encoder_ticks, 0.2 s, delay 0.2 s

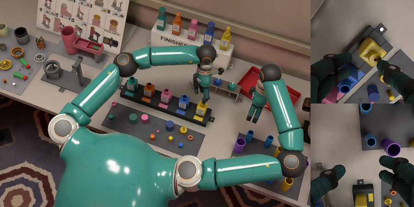R joints 137 102 -79 105 111 -106 -141, 456 -383 179, -1 1 -100, -100 6 1, 47, tips 0 -33 145, 12 31 147, -12 31 147. L joints 140 15 -74 56 -74 97 -70, 499 -165 123, -6 -5 -100, -80 -60 8, 35, tips 0 30 149, 12 -22 146, -12 -23 147. Torso joints 282. Base. Camera -477 -301 1520, 52 18 -84, 35 -94 2
3608,3213,1144,3237,3316,840,440,47,0,-33,145,12,31,147,-12,31,147,3645,2218,1204,2683,1204,3148,1250,35,0,30,149,12,-22,146,-12,-23,147,282,0,0,2048

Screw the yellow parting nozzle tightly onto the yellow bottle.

3606,3214,1143,3238,3316,842,440,48,0,-33,145,12,32,147,-12,32,147,3694,2286,1142,2861,1263,3077,1811,35,0,26,146,12,-25,146,-12,-25,147,283,0,0,2048
